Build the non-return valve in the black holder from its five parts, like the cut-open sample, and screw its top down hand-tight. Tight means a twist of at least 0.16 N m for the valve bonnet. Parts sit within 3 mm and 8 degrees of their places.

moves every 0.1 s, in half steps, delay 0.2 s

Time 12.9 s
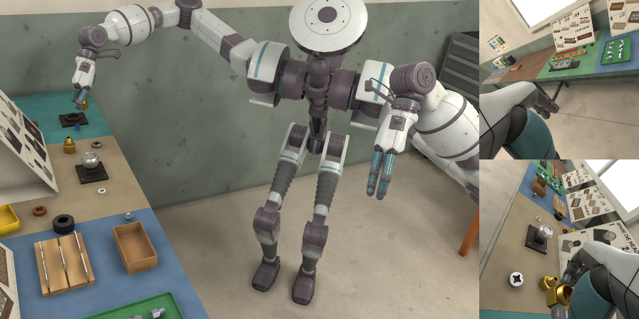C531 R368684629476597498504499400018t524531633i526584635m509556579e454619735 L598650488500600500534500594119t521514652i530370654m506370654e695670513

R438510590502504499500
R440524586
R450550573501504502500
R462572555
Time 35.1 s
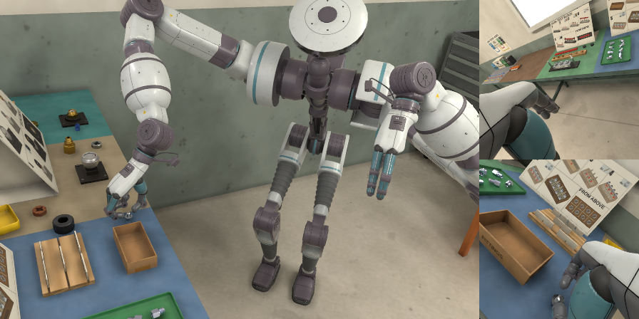C531 R435714512500600500425500434013t524534633i526582635m509555592e428596623 L598650488500600500534500594119t521514652i530370654m506370654e695670513

hold
hold
Rt500503500i500497500
Rt500504500i500495500
Rt500504500
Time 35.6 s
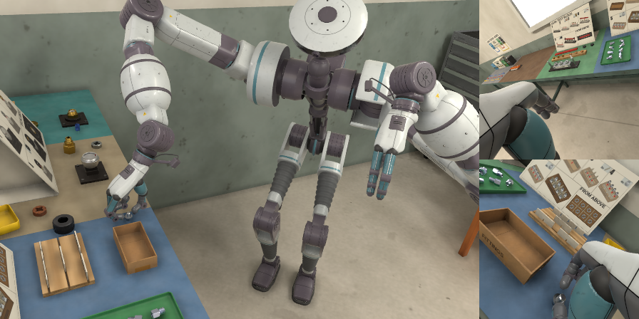C531 R435714513500600500425500433013t524534633i526582635m509555592e428596623 L598650488500600500534500594119t521514652i530370654m506370654e695670513

Ri500495500
Ri500495500
Rt500502500i500495500
Rt500503500i500495500
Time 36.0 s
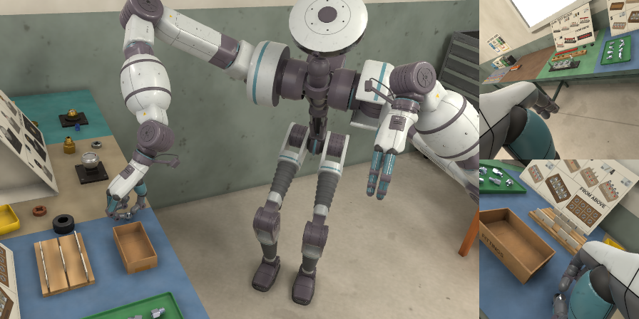C531 R435714512500600500425500434006t524539633i526576635m509555592e428596623 L598650488500600500534500594119t521514652i530370654m506370654e695670513

Rt500504500i500495500
Rt500504500i500495500
Rt500500499i500499500
Rt501502498i501498498m500500499
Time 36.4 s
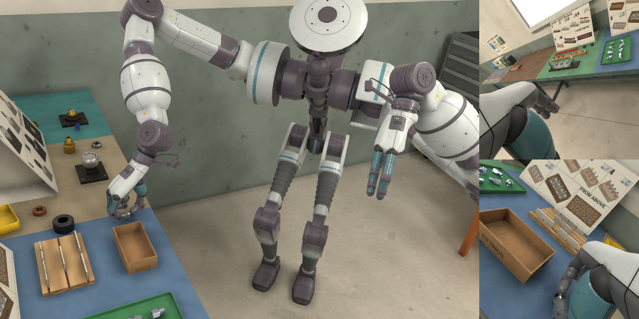C531 R435714512500600500425500434000t524542634i527570636m509555592e428596623 L598650488500600500534500594119t521514652i530370654m506370654e695670513

Rt501505497i501495496m500499496
R500496500t501506498
R500490500t501507498i501494498m500500496
R500476500m500500496
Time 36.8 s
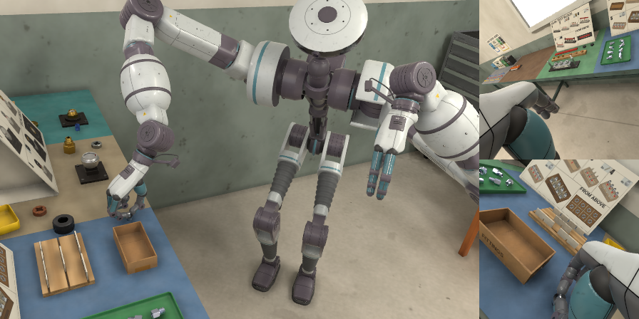C531 R435714513500600500425500434000t524542632i527569635m509554590e428596623 L598650488500600500534500594119t521514652i530370654m506370654e695670513

R500460500i501493497m500500496e510476513
R500440500m500500496
R500422500
R491414515m500500496
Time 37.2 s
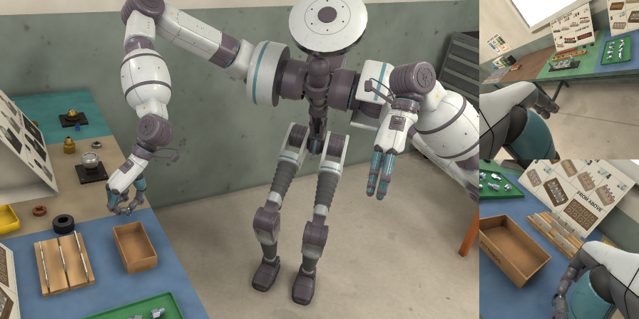C531 R435708513500600500425500434000t524543633i527569635m509554585e429593625 L598650488500600500534500594119t521514652i530370654m506370654e695670513

R479416537
R463434563
R452458581m500501498
R447482591
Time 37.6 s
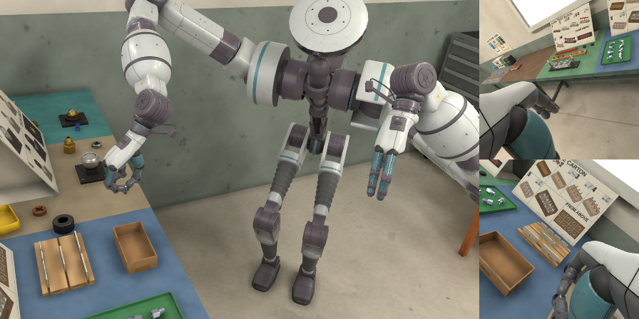C531 R432691518500600500425500433000t524543633i527569635m509554580e430588636 L599650488500600500534500594119t521514652i530370654m506370654e695670513

R447494591e483546613
R449500587
R454500580e498540594
R457502575e518496575
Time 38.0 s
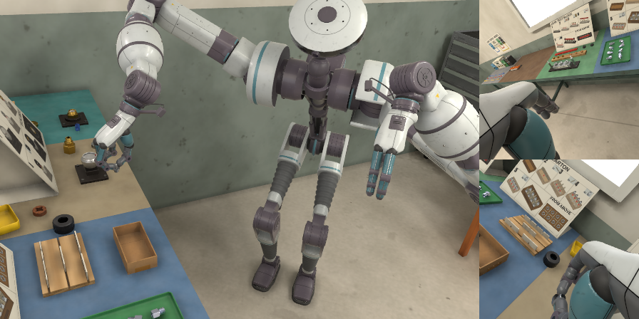C531 R421687536500600499425500433000t524543633i527569635m509555579e426595661 L598650488500600500534500594119t521514652i530370654m506370654e695670514

R456500576e537454560
R451498583e543452563
R448498589e542464569
R445500595e545468569
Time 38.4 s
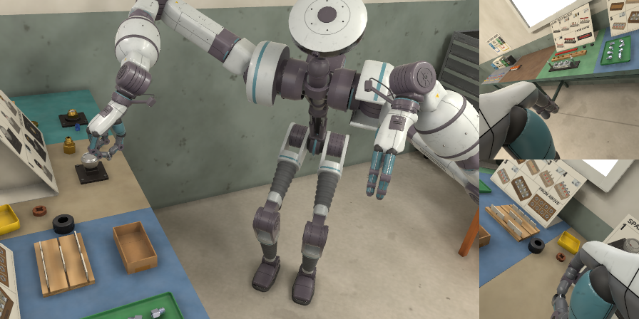C531 R411687553500600499426500433000t524543633i527569635m509555579e428596679 L598650488500600500534500594119t521514652i530370654m506370654e695670513

R443500596e548464561
R445500595
R445498595
R445498595
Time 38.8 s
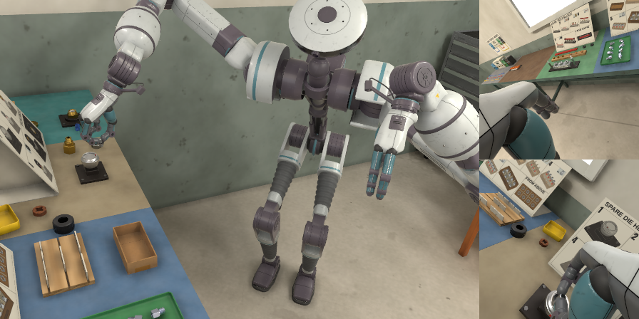C531 R400688573500600500426500433000t524543633i527569635m509555579e438589694 L598650488500600500534500594119t521514652i530370654m506370654e695670513

R445498595
R445498595
R444498593
R447500593501502502500
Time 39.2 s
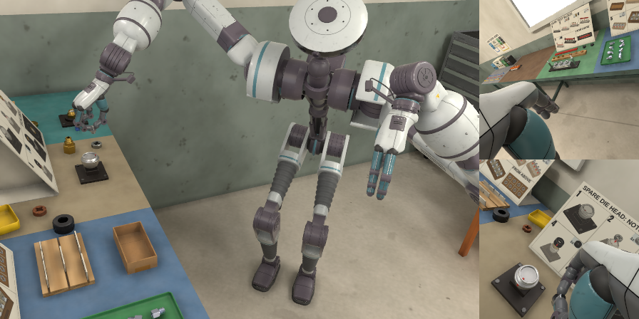C531 R388687592500600500426500433000t524543633i527569635m509555579e448583704 L598650488500600500534500594119t521514652i530370654m506370654e695670513

R447500593
R445500595
R445500595
R445500595
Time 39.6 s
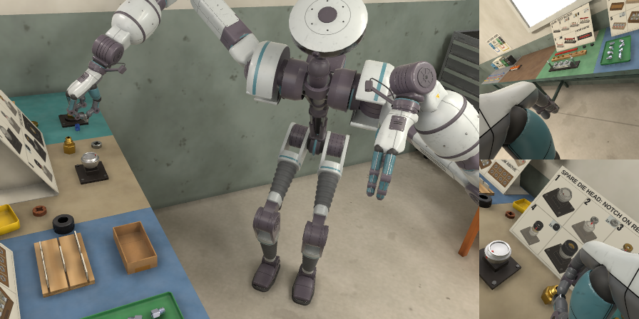C531 R376687612500600500425500434000t524543633i527569635m509555579e455583714 L598650488500600500534500594119t521514652i530370654m506370654e695670513

R445498595
R445498595
R445500595
R447502593
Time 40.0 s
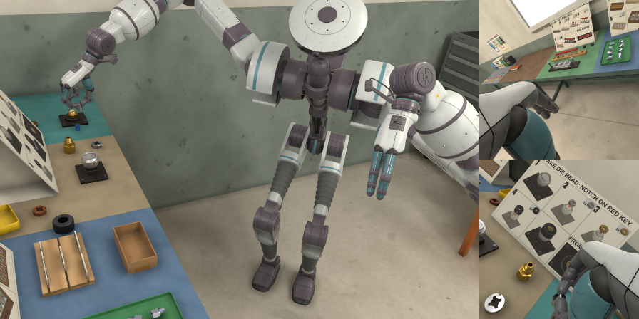C531 R363687635500600500425500434000t524543633i527569635m509555579e459594728 L598650488500600500534500594119t521514652i530370654m506370654e695670513

R445510592
R447520591
R457534575
R471544551
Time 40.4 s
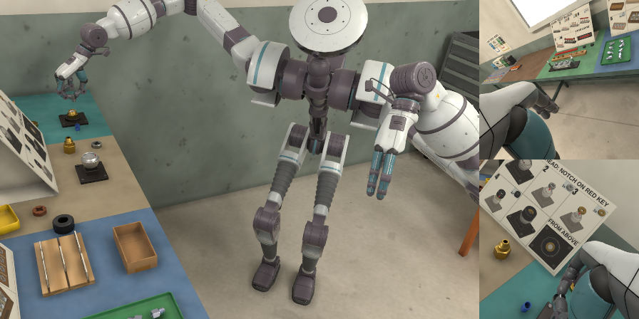C531 R353689652500600500425500433000t524543633i527569635m509555579e460603734 L599650488500600500534500594119t521514652i530370654m506370654e695670513

R486546527
R495540509
R498530501
R500522500
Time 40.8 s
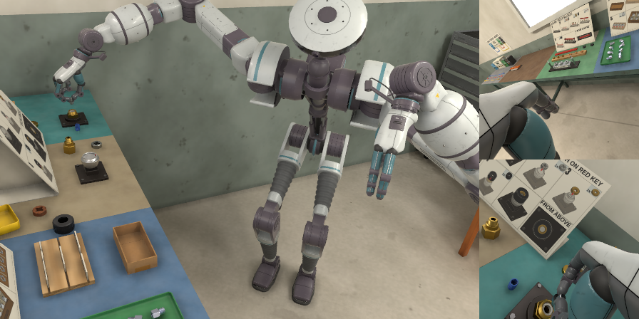C531 R347698662500600500425500433000t524543633i527569635m509555579e459611737 L598650488500600500534500594119t521514652i530370654m506370654e695670513

R501514502
hold
hold
hold
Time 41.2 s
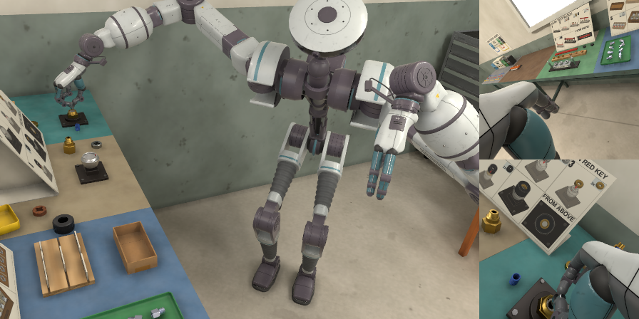C531 R347702662500600500425500434000t524543633i527569635m509555579e458613736 L598650488500600500534500594119t521514652i530370654m506370654e695670513

R502502499498500504500
R502506499494500512500
R502510499496500514500
R501510502
R500510500
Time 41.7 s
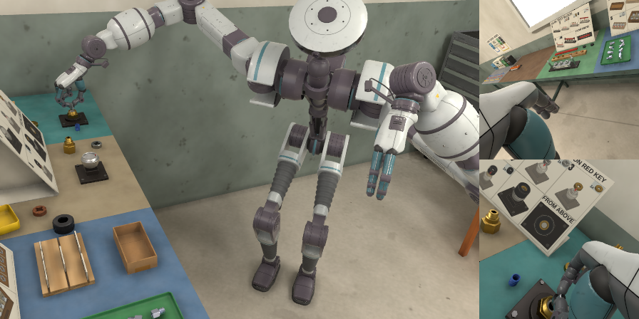C531 R347703662494600498425495434000t524543633i527569635m509555579e459613737 L598650488500600500534500594119t521514652i530370654m506370654e695670513

R499512498
R500512500
R500510500
R500508500498500501500
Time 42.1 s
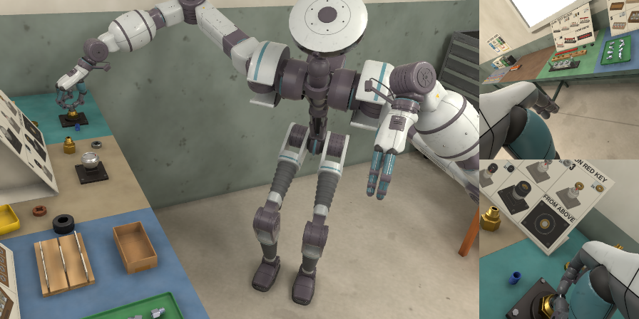C531 R347705662493600498425493434000t524543633i527569635m509555579e460613738 L598650488500600500534500594119t521514652i530370654m506370654e695670513

R500506500
hold
hold
Rm500501500
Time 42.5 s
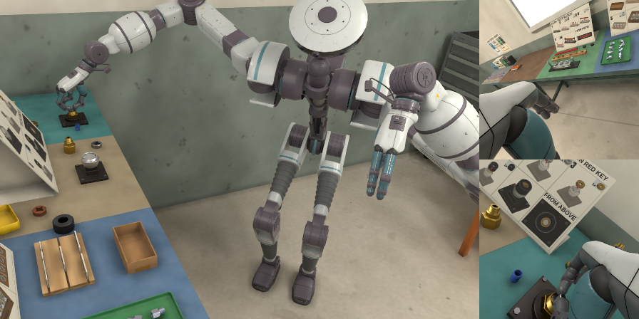C531 R347707662492600497425492434000t524543633i527569635m509555579e459614738 L598650488500600500534500594119t521514652i530370654m506370654e695670513

Rt500503499i501497498
Rt500499500i500499500m500499500
Ri500501500m500499500
R500498500t500499500
R500490500i500501500
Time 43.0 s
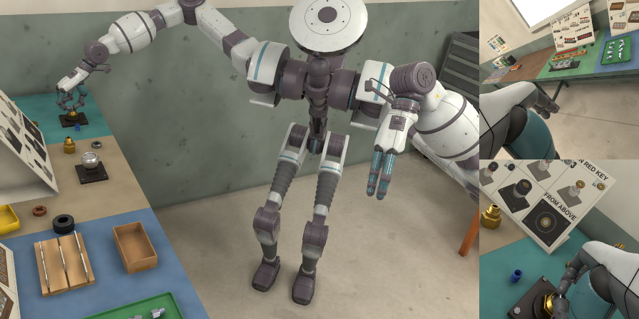C531 R347707662492600497425492434001t524541633i527570636m509555579e459614738 L598650488500600500534500594119t521514652i530370654m506370654e695670513

R502478499t501499500i500502500
R502460499500504497500t500495500i499506500m500500502
R502448493502510496500t500491501i499510499m500499507
R517452466502514496500t500491500i499510499m500498509
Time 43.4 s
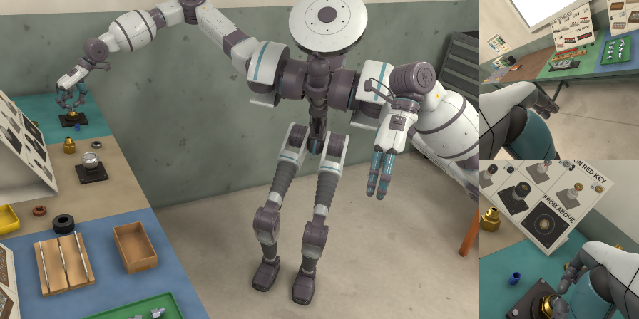C531 R347703662492600497425492434002t524540633i527572636m509555579e460613738 L598650488500600500534500594119t521514652i530370654m506370654e695670513

R534468437502516496500t500496500i499507500m500499509
R543492422502518496500m500501506e491420446
R542512424501518494500t500501500m500501504e484436444
R531528445501516494500
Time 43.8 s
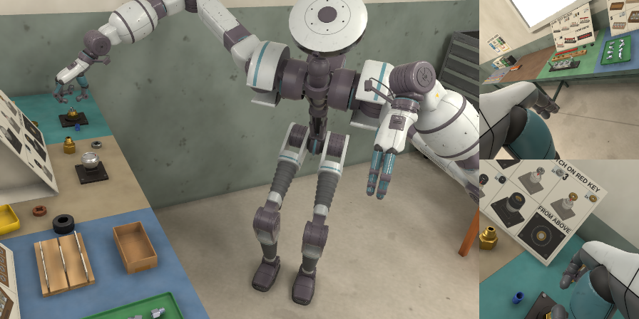C531 R352695653495600499418496442016t524532633i526583635m509553589e461600732 L598650488500600500534500594119t521514652i530370654m506370654e695670513

R516538472501516494500
R506536488499512496500m499500501
R502528496499508498500
R500514500
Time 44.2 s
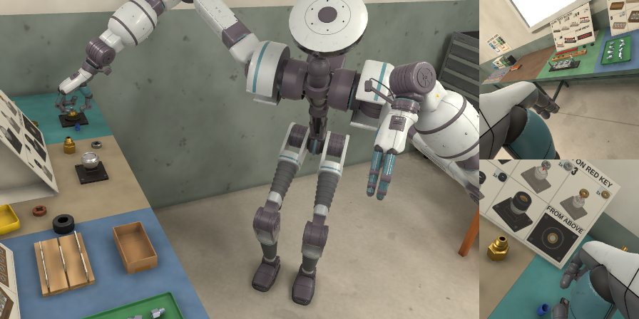C531 R358701643499600501412500453015t524533633i525584635m509554592e457588720 L598650488500600500534500594119t521514652i530370654m506370654e695670513

R501504502
R500500500500500500500
hold
R500502500
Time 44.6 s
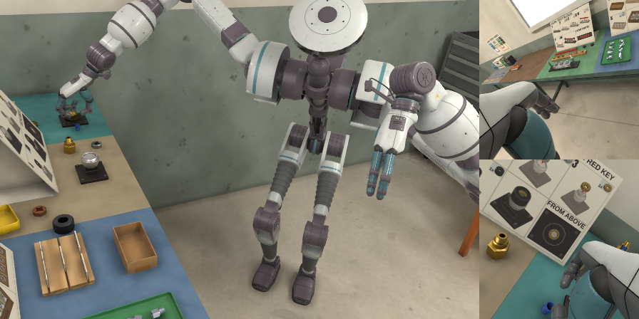C531 R358704643500600500411500455015t524533633i525584635m508554593e455587717 L598650488500600500534500594119t521514652i530370654m506370654e695670513

R500510500
R498520501
R498534501
R498544501499500498500
R500540500
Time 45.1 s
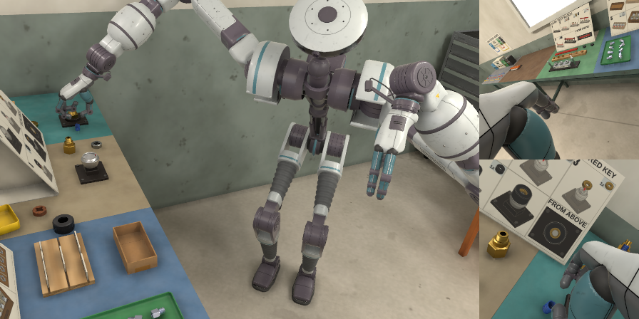C531 R358706643500600500411500455015t524533633i525584635m508554593e454588717 L599650488500600500534500594119t521514652i530370654m506370654e695670513

R500530500
R500520500
R500514500
R500510500
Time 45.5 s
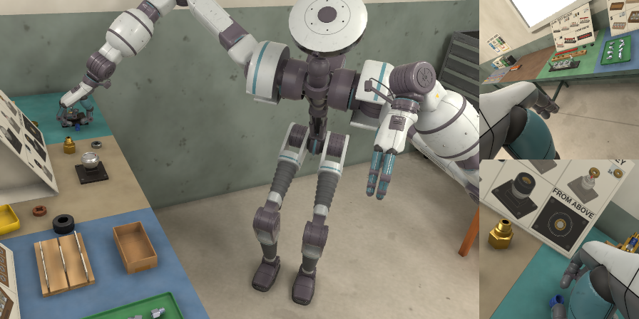C531 R358714643500600500411500455015t524533633i525584635m508554593e450591715 L598650488500600500534500594119t521514652i530370654m506370654e695670513

R500508500
hold
hold
hold
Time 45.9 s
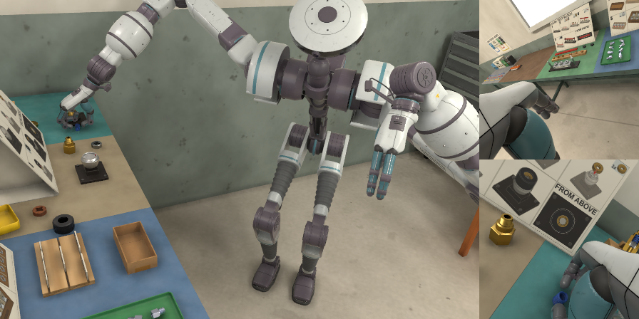C531 R358717643500600500411500455015t524533633i525584635m508554593e449592715 L598650488500600500534500594119t521514652i530370654m506370654e695670513

Rt500503500i501496500
Rt500507500i501493500
Rt500510500i501490500
Rt500509500i500495500
Rt500506500i501495500
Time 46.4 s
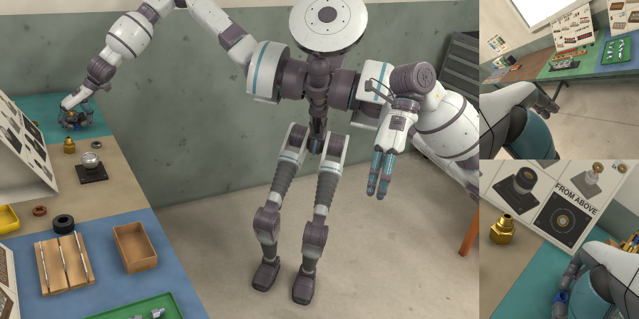C531 R358716643500600500411500455008t524537633i526578636m508554593e449592715 L598650488500600500534500594119t521514652i530370654m506370654e695670513

Rt500494499i500498499
Rt501495498i501496497m501500497
Rt501499498i501495497m501499496
R500496500m500500496
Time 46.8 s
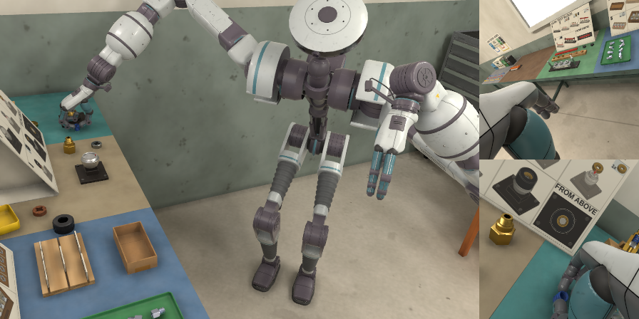C531 R358716643500600500411500455005t524539633i527575636m508554593e449592715 L598650488500600500534500594119t521514652i530370654m506370654e695670513

R500490500t500505499i501496499m500500496
R500478500i501495499m500500496
R500464500t500505499m500500496
R500446503i500495498m500500496
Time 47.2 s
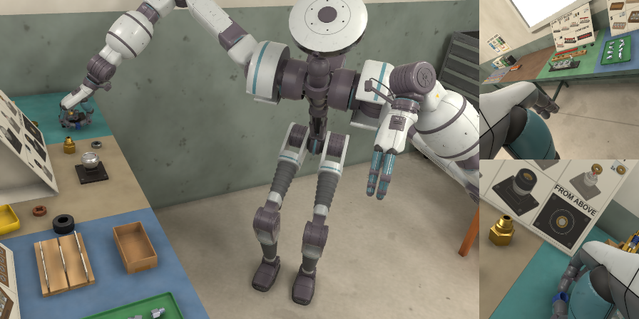C531 R358715643500600500411500455004t525538632i528572634m509554587e450592715 L598650488500600500534500594119t521514652i530370654m506370654e695670513

R496432508t500506498i500494498m500500496
R487434526m500500496
R471450554
R462472568m500501498
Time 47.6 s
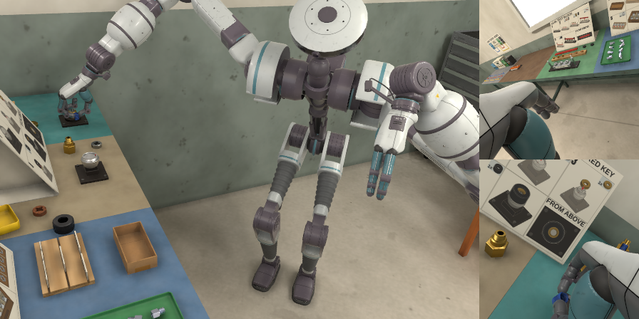C531 R357703644500600500411500455003t524539633i527571635m509554582e454587716 L598650488500600500534500594119t521514652i530370654m506370654e695670513

R464492564
R473504550
R480504536
R486504524
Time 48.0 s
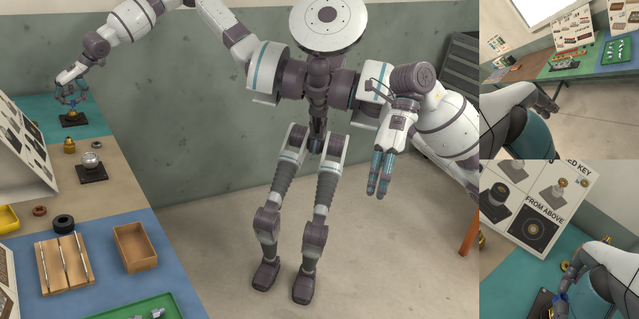C531 R350698658501600499411500455004t524539633i527571635m509555579e459593726 L598650488500600500534500594119t521514652i530370654m506370654e695670513

R491508515503502500500
R496510508
Rt501505498m500501499
hold
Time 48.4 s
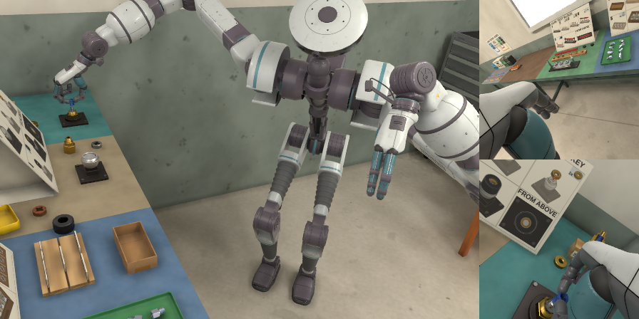C531 R347700662501600500411501455004t524539633i527571635m509555579e458597728 L599650488500600500534500594119t521514652i530370654m506370654e695670513

hold
hold
R499504498499500498500
R498508497498500497500
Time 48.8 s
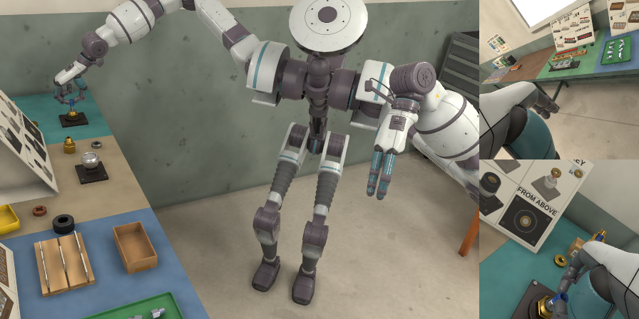C531 R347700662501600500410501455004t524539633i527571635m509556578e458597728 L598650488500600500534500594119t521514652i530370654m506370654e695670513

R499510498
R500510500499500498500
R502510499
R502512499
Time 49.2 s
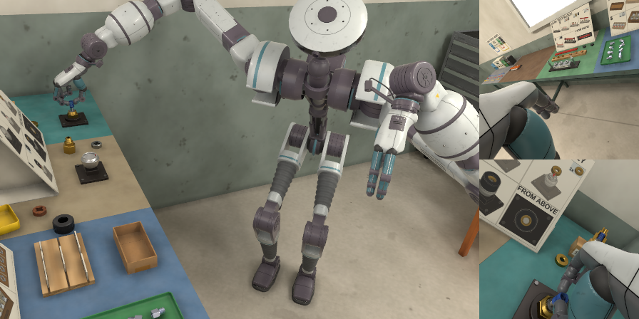C531 R347701662502600499410501455004t524539633i527571635m509556578e458598729 L598650488500600500534500594119t521514652i530370654m506370654e695670513

R500512500
R500512500
R500510500
R500506500
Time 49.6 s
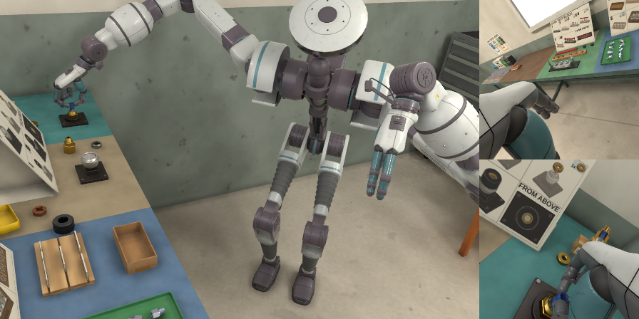C531 R347704662502600499411502455004t524539633i527571635m509556578e457599728 L598650488500600500534500594119t521514652i530370654m506370654e695670513

R500502500
hold
hold
Rt501503499i501497498
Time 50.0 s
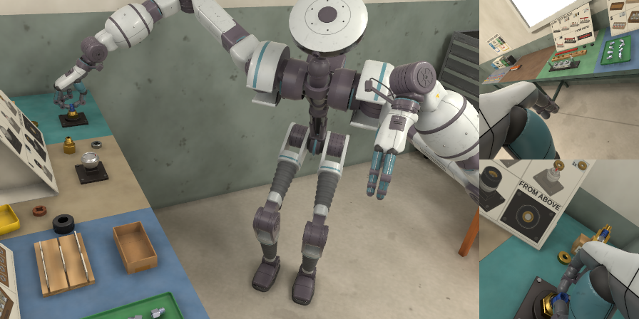C531 R347705662502600499411502455004t524539633i527571635m509556578e456599728 L598650488500600500534500594119t521514652i530370654m506370654e695670513

R500500500500498500500t500501500i500499500
Rt500499500i500501500
R500498500500500500500
R500490500t500499500i500501500
R500478500t500499500i500501500
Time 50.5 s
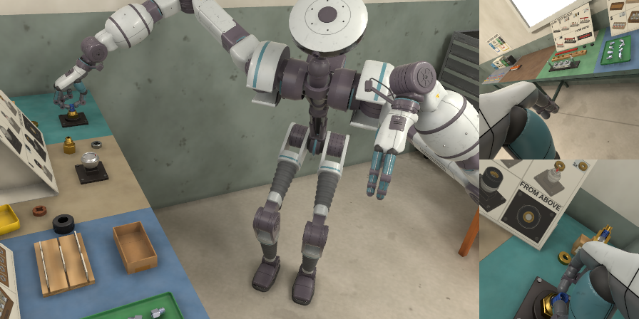C531 R347705662502600499411502455005t524538633i527572636m509556578e456600729 L598650488500600500534500594119t521514652i530370654m506370654e695670513

R500462500t500494501i499505500m500500501
R500450500t500492500i498511499m500499507
R500446500t500495500i499509499m500498509
R500454500t500499500m500498509
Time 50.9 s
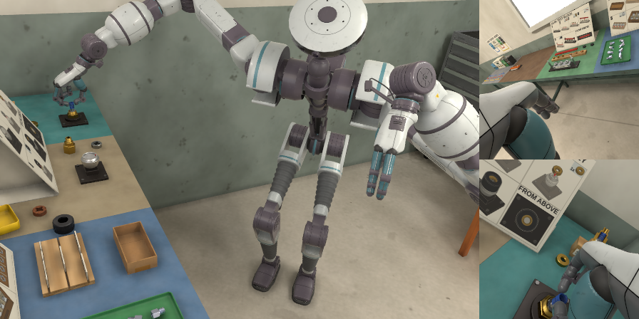C531 R347700662502600499411502455009t524535633i527575636m509556578e458599729 L598650488500600500534500594119t521514652i530370654m506370654e695670513

R500474500t500502500i500501500m500500507
Rt500503500m500501505
Rt500502500
hold
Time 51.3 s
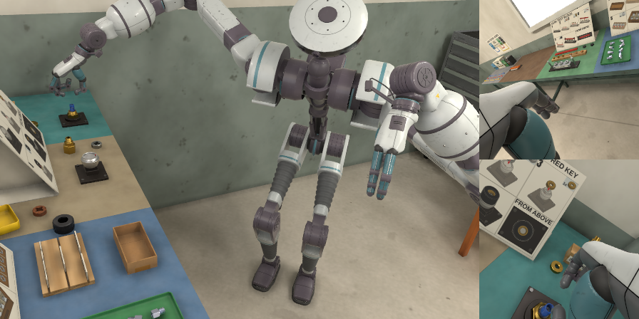C531 R348691662502600499411501455017t524531633i526584635m509553590e461597730 L599650488500600500534500594119t521514652i530370654m506370654e695670513

Ri500500501m500500501
Rt500497504i500505507m500500506
Rt500485515i501519517m498506527
Rt502468519i503534517m498535552
Rt500465513i504533509m501565551
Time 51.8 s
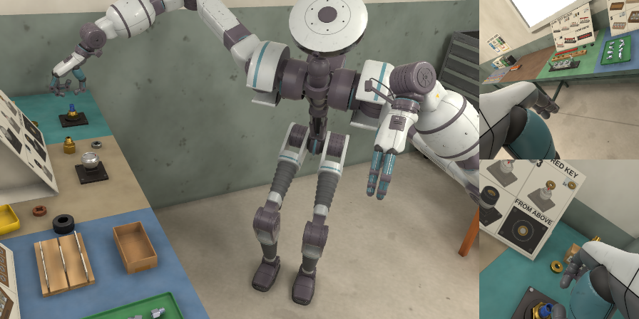C531 R347691662502600499411502455017t524532634i525585638m509554594e461597730 L598650488500600500534500594119t521514652i530370654m506370654e695670513

Rt499471503i505523501m502559530
Rt496485499i505510499m501541507
Rt497493499i504504499m501518500
hold
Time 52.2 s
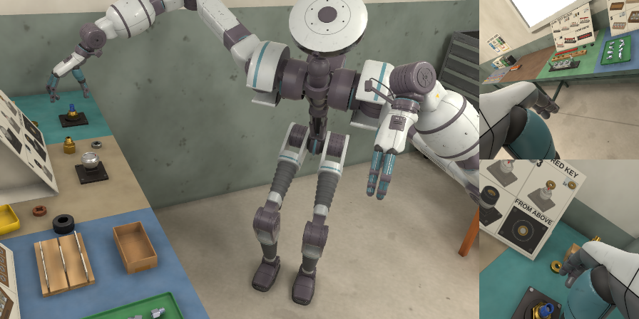C531 R347691662502600499411502455105t524493653i530626654m508612654e461597730 L598650488500600500534500594119t521514652i530370654m506370654e695670513

Ri501503499
R501500494t500502501i501500500m500497500
R505498481500502500500t500505501i500496500m500493500
R511496463500504500500t500508501i500493500m500491500
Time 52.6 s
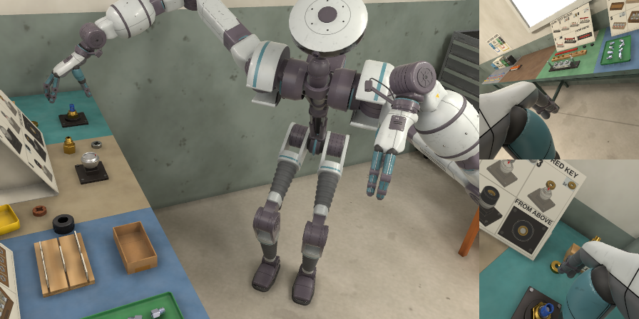C531 R347691662502600499411502455119t521487652i533626655m509630655e461597730 L598650488500600500534500594119t521514652i530370654m506370654e695670513

R516494444500508500500t500510501i500493499m500490500
R521492427501508502500t500511500m500490500
R526490408501508502500t500508500i500495499m500489500
R529488398501508502500i500493499m500489500
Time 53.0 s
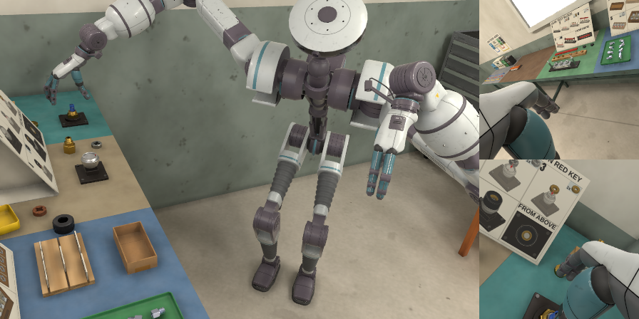C531 R350690653502600499409502459101t521496654i533616655m509618654e458588722 L598650488500600500534500594119t521514652i530370654m506370654e695670513

R531490394500508500500t500502499i500491500m500489500
R532490393498508501500t500505500i500490500m500490500
R532490393498508501500t500509500i500490500m500495500
R531492394498508501500t500510500i500496500m500495500
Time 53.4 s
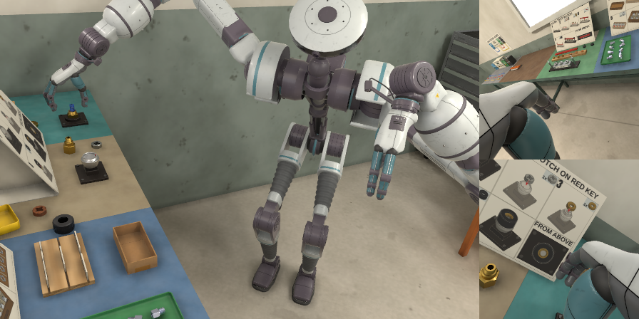C531 R355688634501600500407501464084t522503653i533609654m509606655e456579710 L598650488500600500534500594119t521514652i530370654m506370654e695669513

R527500399500508500500t500510500i500496500m500496500
R524510412500508500500t500499500i500498500m500499500
R517520435500510503500t500502500i500495500m500497500
R512528460500508503500t500501500i500498500m500499500
